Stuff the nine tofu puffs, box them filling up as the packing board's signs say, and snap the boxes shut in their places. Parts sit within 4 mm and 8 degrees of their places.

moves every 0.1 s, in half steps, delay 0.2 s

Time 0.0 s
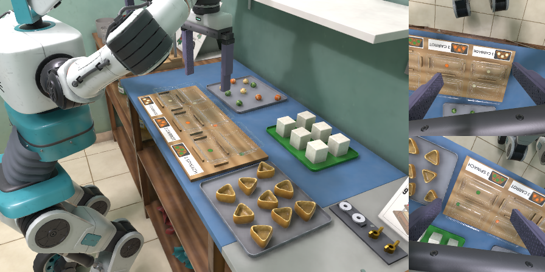C534 R499595455500600500434500575128e472547388 L452588519500600500434500575128e388533556

hold
B496500500
B485500500
B470500500
B457500500
B448500500
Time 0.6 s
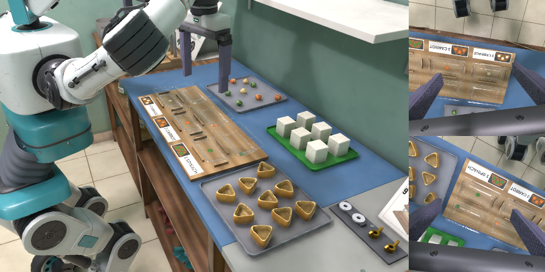C534 R493595450500600500434500575128e467547384 L445588513500600500434500575128e383533552

B443500500
B442500500
B446500500
B454500500
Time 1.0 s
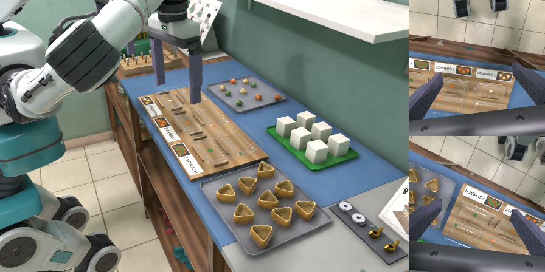C534 R474594433500600500434500575128e449547368 L426587496500600500434500575128e365533536

B465500500
B479500500
B493500499
B501500493
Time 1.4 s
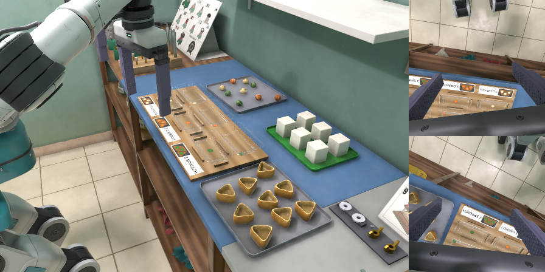C534 R464594424500600500434500575128e437547357 L416587487500600500434500575128e353533525

B502500483
B501500471
B500500460
R500500497 L500500497 B499500451
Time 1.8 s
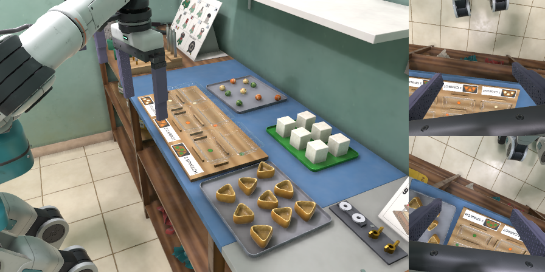C534 R463595416500600500439500579128e433547352 L420588483500600500439500579128e357533525

B499500443
B500500436
R499500498 B500500430
B500500426
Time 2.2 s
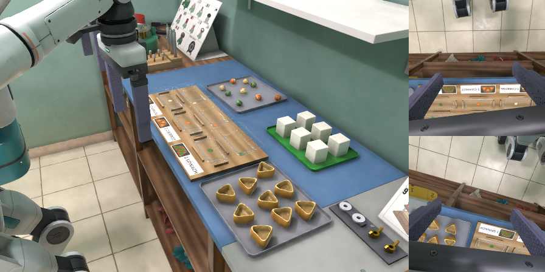C534 R457595394500600500455500589128e417547337 L426588467500600500455500589128e372533520

B500500424
B500500423
L502500499 B500500423
B500500425
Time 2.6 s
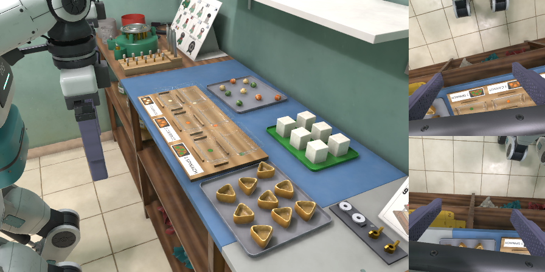C534 R445595370500600500474500597128e391547321 L430588448500600500474500596128e390533510

L500500500 B500500429
B500500434
B500500441
B500500450
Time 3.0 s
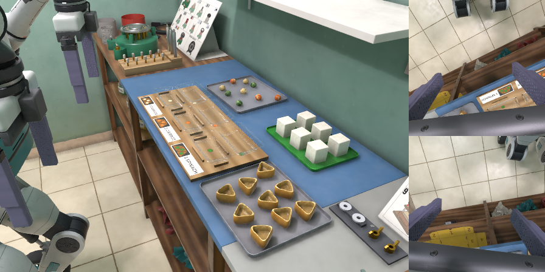C534 R427595348500600500496500600128e364547313 L430588427500600500496500600128e404533497

R501500502 B500500459
B500500468
L501500502 B500500479
B500500490
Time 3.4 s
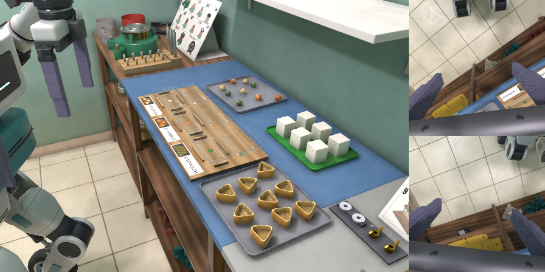C534 R415595337500600500509500600128e347547310 L428588415500600500509500600128e411533487

R501500502 L500500503 B505500498
B515500501
B529500502
B542500502
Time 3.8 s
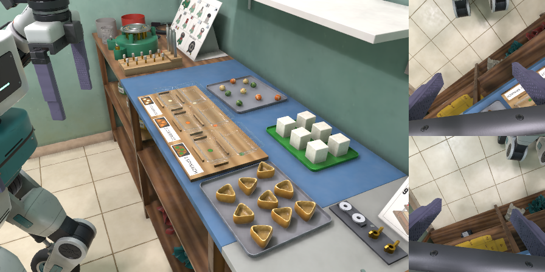C534 R417594336500600500510500599128e348547310 L431587414500600500510500599128e415533486

B552500502
R503500500 L503502500 B558500503
B561500503
B559500503
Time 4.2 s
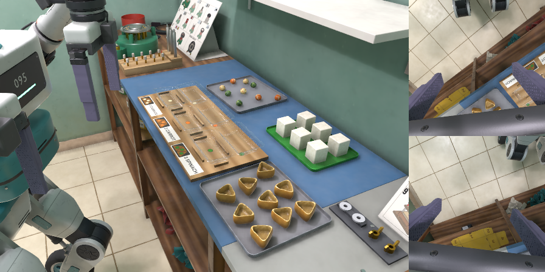C534 R438595334500600500510500600128e370547308 L452588412500600500510500600128e436533485

B554500502
B547500502
B537500502
B523500501
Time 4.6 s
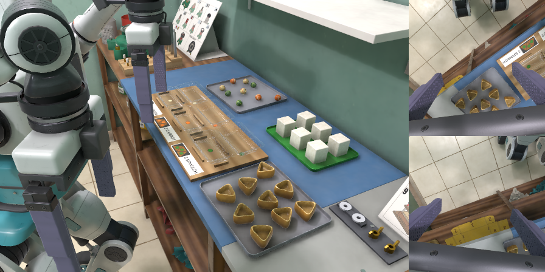C534 R465595332500600500509500600128e396547306 L479588411500600500509500600128e460533483

B509500500
hold
hold
hold
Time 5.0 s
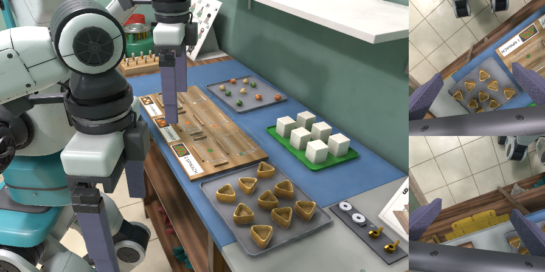C534 R469594332500600500509500600128e402547305 L483588410500600500509500600128e466533482

hold
hold
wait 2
L504500502500498500500
L508500507497494500500
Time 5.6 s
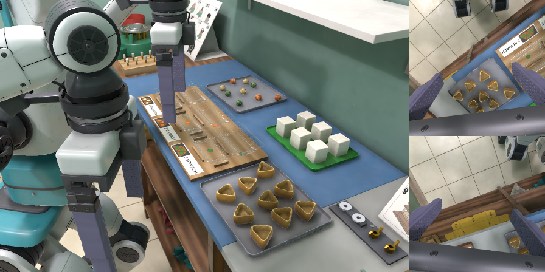C534 R469595332500600500509500600128e402547305 L482588410500600500509500600128e466533482

L513500510494488502500
L521500514491484502500e516514528
L526502518490478500500e520518535
L533502523488472501500e519520544
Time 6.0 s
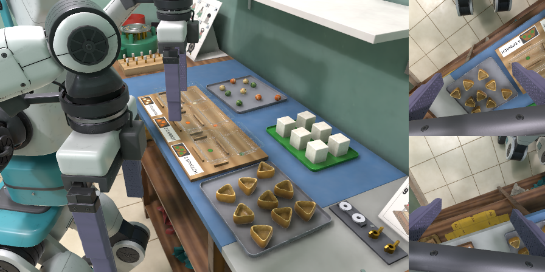C534 R469595332500600500509500600128e402547305 L486588413500600495499505600128e467534487

L538504529487468503500e519522551
L542506535485464504500e521528560
L546508540484460505500e518534567
L549512548482456506500e516538573
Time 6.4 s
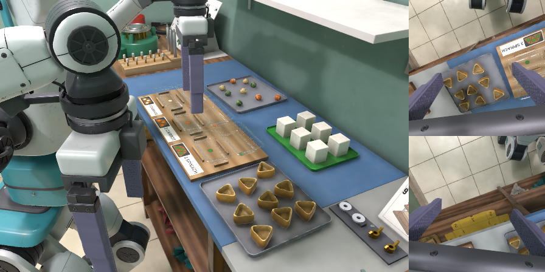C534 R469594332500600500509500600128e402547305 L493589419500599486476514596128e472540498

L554516554482450506500e511544580
L556518560480444507500e506550584
L557524567479442509500e499554587
L556528576479438509500e491560590
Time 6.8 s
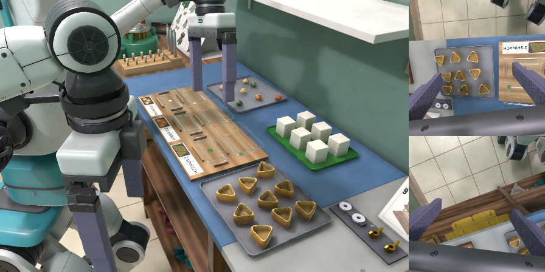C534 R469595332500600500509500600128e402547305 L505592430503596472442524577128e474549515

L555532584480434510500e482566592
L552536591479432511500e471564590
L548540599479430511500e460562589
L542542607481428512500e451560583
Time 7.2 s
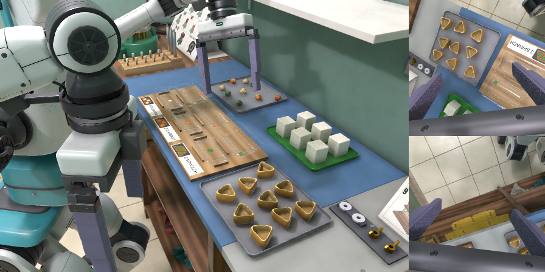C534 R469595332500600500509500600128e402547305 L518600451515590459408528528128e470563535

L534544613481428512500e440558579
L527546618480428510500e429554575
L518546622480426510500e420550569
L510544624482428509500e417544559
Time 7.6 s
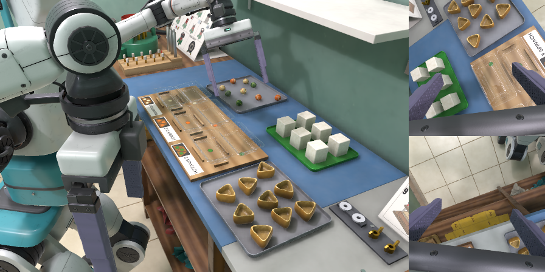C534 R469595332500600500509500600128e402547305 L525609473529586458405521478128e457576553

L500542624485430507500e411534551
L491538623486430505500e406526545
L481532620486432505500
L475528615488436504500
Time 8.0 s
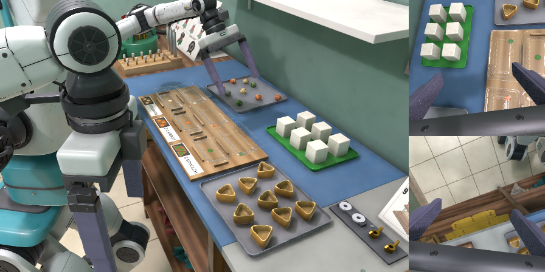C534 R469595332500600500509500600128e402547305 L525619504547583469435509425128e436584565

L469524610491440502500
L464518604492444499500
L462512595493448498500
L460508586496454498500e423484499
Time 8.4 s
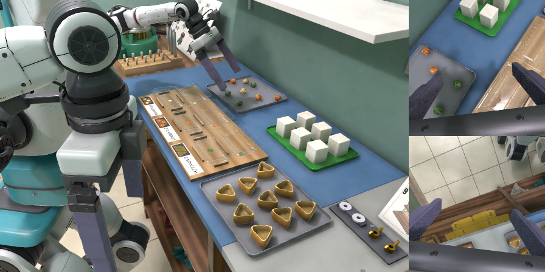C534 R469595332500600500509500600128e402547305 L519623525557581484469503405128e415585570

L460504576498458497500e431476495
L461500568499462496500e437478493
L464496558499468496500e447480490
L468496547499474496500e454482490
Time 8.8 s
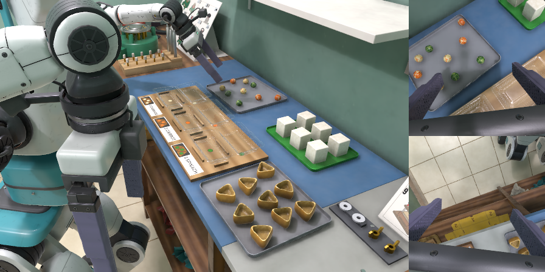C534 R469595332500600500509500600128e402547305 L510624543561579502502501400128e399581569

L472496539500478497500e463484491
L477496533500482497500e468486492
L483496523500486497500e477488493
L488496514500490497500
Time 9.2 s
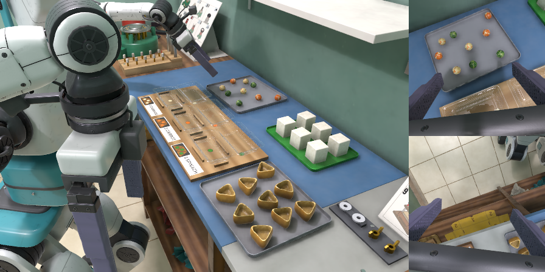C534 R469595332500600500509500600128e402547305 L503623553562577513521500402128e390577567

L495498506
hold
hold
hold
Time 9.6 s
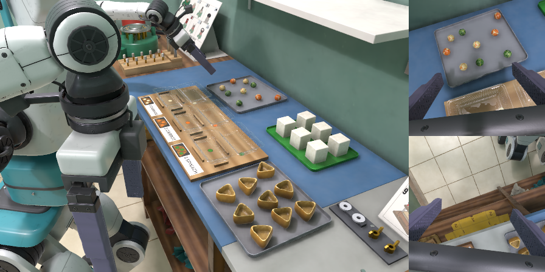C534 R469594332500600500509500600128e402547305 L502622554563576515524500403128e388576566

L507516510500500503460
L517532522500500503460
L530552532500500503460
L537566542498500504460
L540572545499500506460
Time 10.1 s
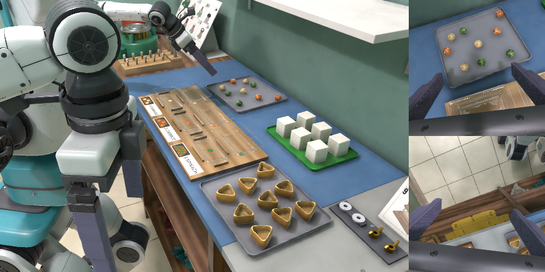C534 R469594332500600500509500600128e402547305 L506629558561578515524500403092e392577567

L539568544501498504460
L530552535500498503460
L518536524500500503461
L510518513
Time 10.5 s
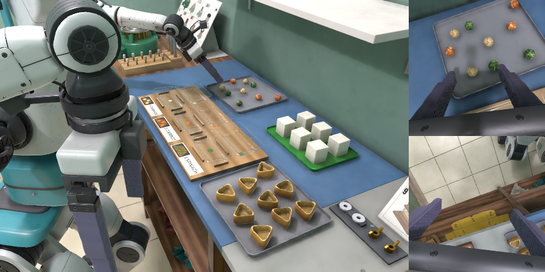C534 R469595332500600500509500600128e402547305 L514643567558580515525500403048e401579569

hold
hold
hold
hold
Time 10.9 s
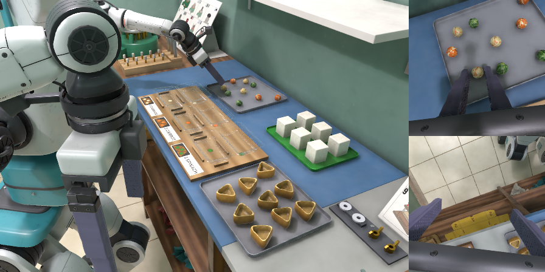C534 R469595332500600500509500600128e402547305 L515646569558580515524500403029e403579569

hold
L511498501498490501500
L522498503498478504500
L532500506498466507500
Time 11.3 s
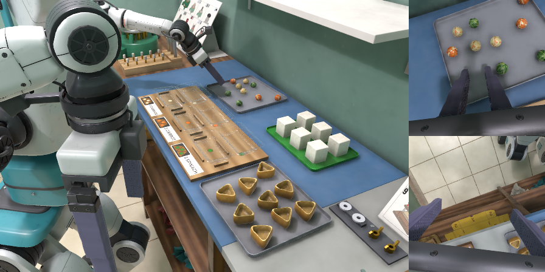C534 R469594332500600500509500600128e402547305 L516645569557581516527500404029e404580569

L538500506496458508500
L540500507496454508500
L539500508496456508500
L532500506496464508500
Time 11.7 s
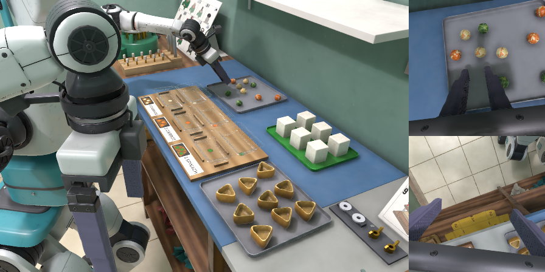C534 R469594332500600500509500600128e402547305 L522646570547584527550499414029e420586569

L522500503496476505500
L511500501498488501500
hold
hold
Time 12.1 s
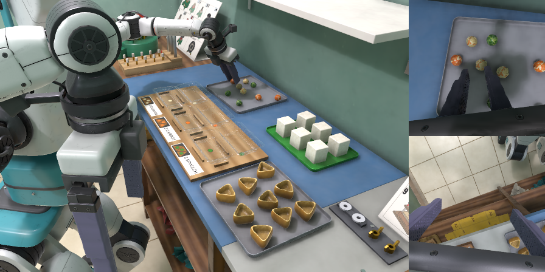C534 R469595332500600500509500600128e402547305 L529646571536587534569500428029e432590567

hold
L518516507
L533532513
L530538512
